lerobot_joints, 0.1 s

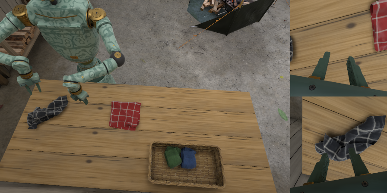R joints 86 43 -88 119 92 -102 76, 481 -164 951, 34 -1 -94, -51 84 -19, 43. L joints 83 33 -75 89 115 -117 66, 537 172 960, 4 0 -100, 46 89 2, 37. Torso joints 327. Base. Camera 990 580 1900, -48 -2 -88, -6 100 1
{"right_j1.pos": 85.5, "right_j2.pos": 43.0, "right_j3.pos": -87.6, "right_j4.pos": 118.6, "right_j5.pos": 91.7, "right_j6.pos": -102.2, "right_j7.pos": 75.7, "right_grip.pos": 39, "left_j1.pos": 82.5, "left_j2.pos": 32.7, "left_j3.pos": -75.0, "left_j4.pos": 88.9, "left_j5.pos": 114.8, "left_j6.pos": -117.1, "left_j7.pos": 65.6, "left_grip.pos": 34, "t1.pos": 326.9, "forward.pos": 0.0, "left.pos": 0.0, "turn_left.pos": 0.0}

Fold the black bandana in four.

{"right_j1.pos": 82.2, "right_j2.pos": 47.1, "right_j3.pos": -87.3, "right_j4.pos": 122.5, "right_j5.pos": 83.8, "right_j6.pos": -98.7, "right_j7.pos": 66.4, "right_grip.pos": 39, "left_j1.pos": 83.7, "left_j2.pos": 31.8, "left_j3.pos": -77.4, "left_j4.pos": 90.6, "left_j5.pos": 115.7, "left_j6.pos": -115.9, "left_j7.pos": 76.2, "left_grip.pos": 34, "t1.pos": 326.9, "forward.pos": 0.0, "left.pos": 0.0, "turn_left.pos": 0.0}
